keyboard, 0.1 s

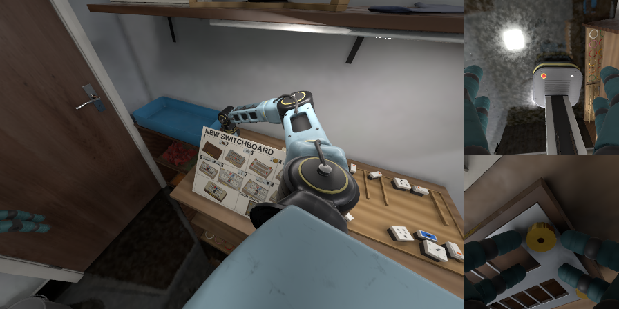R 0 582 588, 8 100 4, -49 0 87, 31, tips 18 -24 109, 19 23 109, -19 23 109, -19 -23 109. L -465 353 76, 0 100 0, 58 0 81, 112, tips 19 66 131, 19 -66 131, -19 -66 131, -19 66 131. Base. Head -54 46. Camera 623, 0 72 70, 100 0 0

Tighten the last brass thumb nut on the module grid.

R> x1
